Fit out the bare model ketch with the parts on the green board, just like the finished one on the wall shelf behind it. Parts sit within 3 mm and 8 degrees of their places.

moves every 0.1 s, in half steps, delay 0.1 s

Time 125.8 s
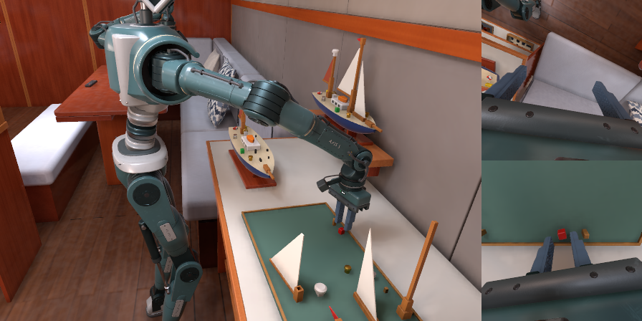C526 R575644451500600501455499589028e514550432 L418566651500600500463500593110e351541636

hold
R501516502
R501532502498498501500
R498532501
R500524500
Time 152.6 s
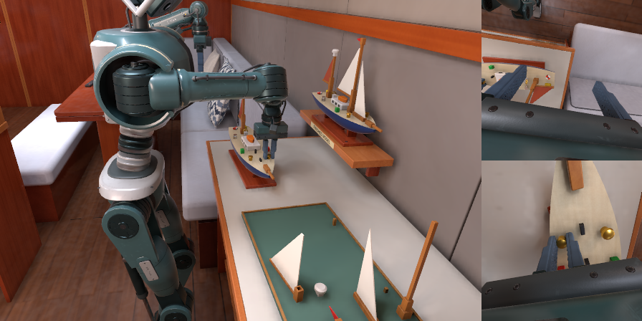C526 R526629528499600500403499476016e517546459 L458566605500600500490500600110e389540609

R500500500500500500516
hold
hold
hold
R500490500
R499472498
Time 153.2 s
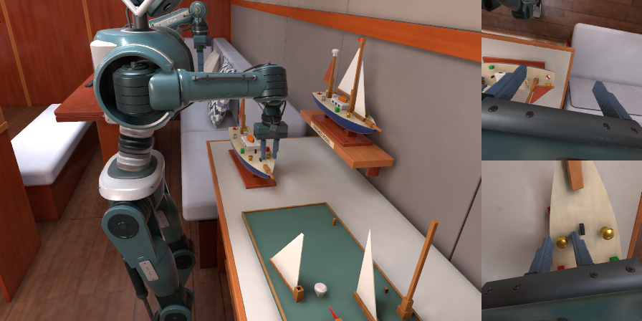C526 R526629528499600500403499476032e517546459 L458566605500600500490500600110e389540609

R504458480
R512454447e517456444
R520462417e521458419
R525478392e519466401
R527490381e513476390
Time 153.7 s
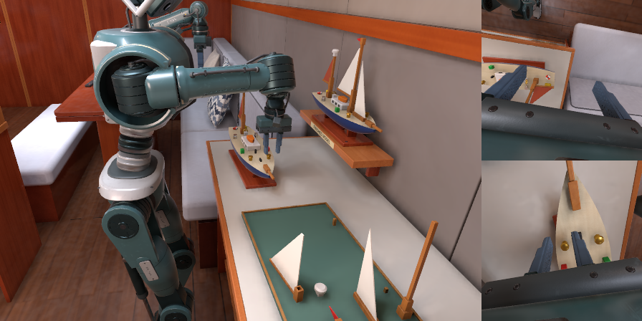C526 R529619515500600501403500476032e521536442 L458566605500600500490500600110e389540609

R530492378e504480389
R535492378e496482394
R540488381
R545484383
R548480386
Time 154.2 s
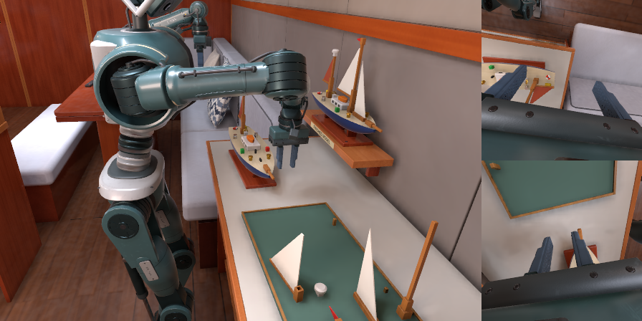C526 R538616482500600501403500476032e519532412 L458566605500600500490500600110e389540609

R549476384e468486414
R548476386
R546476387
R547476385
R545478383e463498441
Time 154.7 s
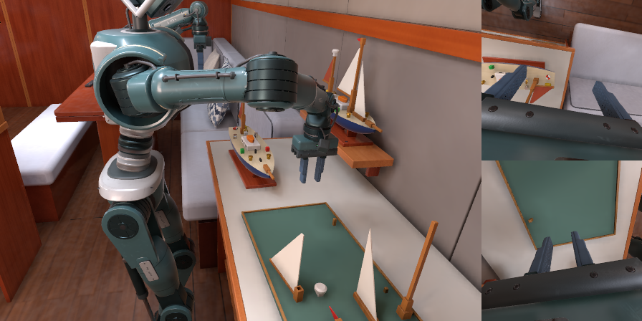C526 R550610453499600501403500476032e511530393 L458566605500600500490500600110e389541609

R540480383e463498447
R538480383e466500455
R537482384e467504460
R536482382e469504466
R533482381e476504474
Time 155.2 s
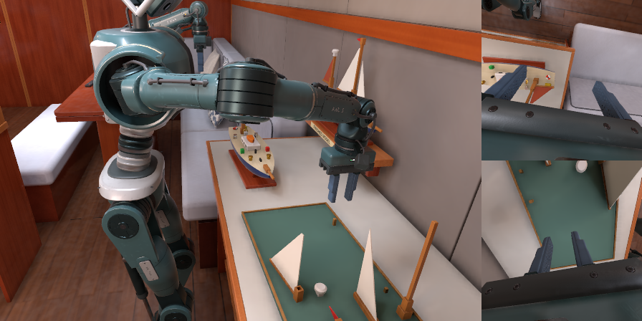C526 R562604418500600501403500476032e499531377 L458566605500600500490500600110e389540609

R532484388
R530486401
R523492425
R514498447
R507500472
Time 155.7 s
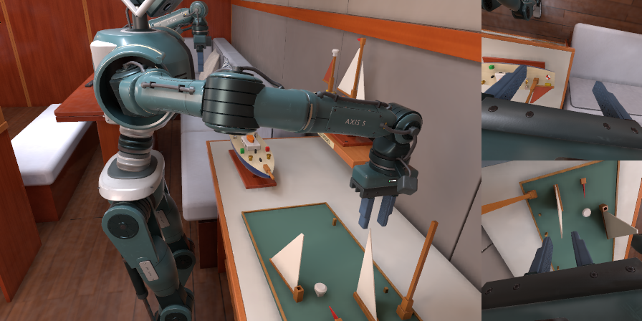C526 R569601393500600501403500476032e497533374 L458566605500600500490500600110e389540609

R505500490
hold
hold
R500500500
R500514500500500500484
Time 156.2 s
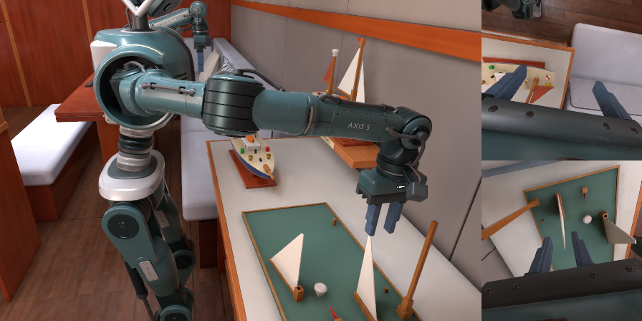C526 R570601389500600501403500476032e497533374 L458566605500600500490500600110e389540609

R500538500
R501566502e508520506
R501588502e511528509
R500584500e511532509
R500564500e510522509
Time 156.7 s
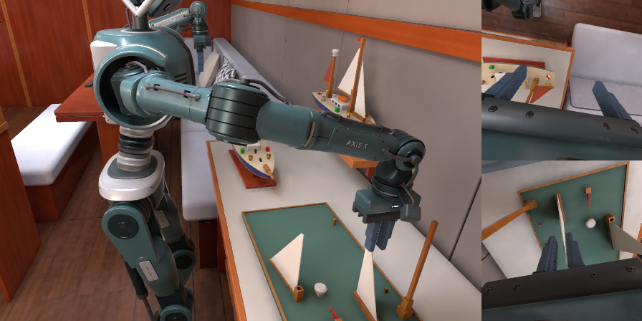C526 R570616389499600501403500476016e500540376 L458566605500600500490500600110e389540609

R500534500e506510506
R500512500e500508500
Re500502500
hold
hold
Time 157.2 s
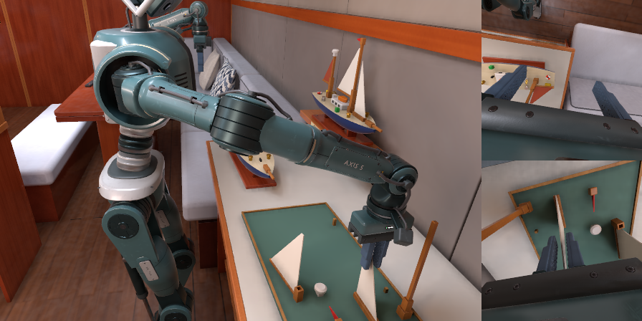C526 R570623389500600501403500476016e500541377 L458566605500600500490500600110e389540609

hold
R500500500500500500484
hold
hold
hold
hold
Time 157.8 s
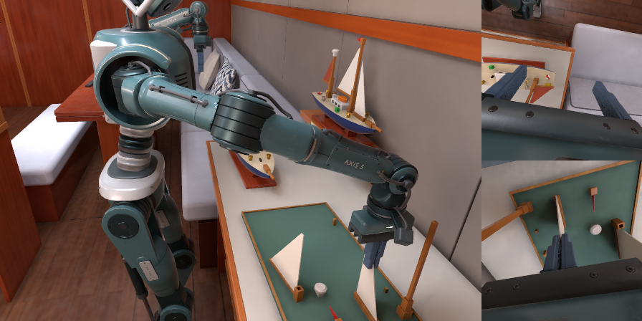C526 R570623389500600501403500476002e501541377 L458566605500600500490500600110e389540609

hold
R500490500
R500470500
R491456518
R475452551
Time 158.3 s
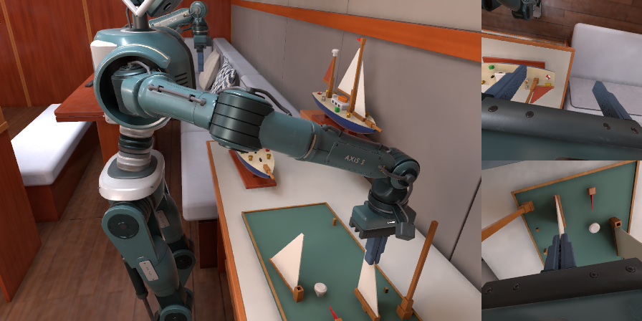C526 R569618391500600501403500476001e499539376 L458566605500600500490500600110e389540609

R460456581
R450462602e487472492
R446470614e499472504
R443476617e509474514
R444478616
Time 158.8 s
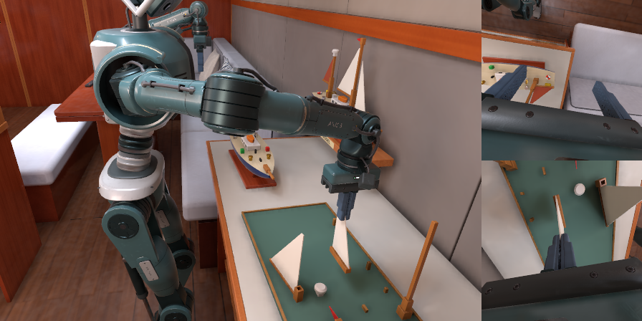C526 R557608415500600500403500476001e497533374 L458566605500600500490500600110e389540609

R448476619
R450476620
R452476620e537474553
R453474622e541470564
R456472620e538470569
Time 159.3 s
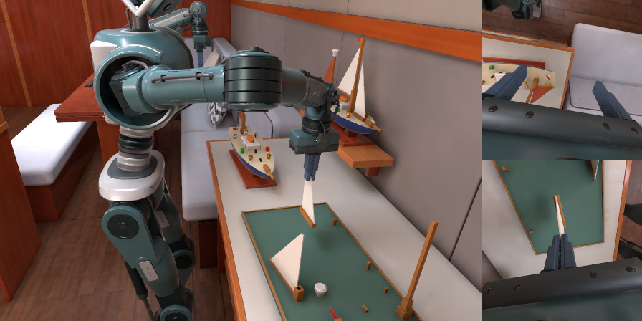C526 R542601451500600500403500476001e506525388 L458566605500600500490500600110e389540609

R456474620e540478579
R458476620e536480587
R459478622e533480597
R459480622e527484603
R458482626e520486609
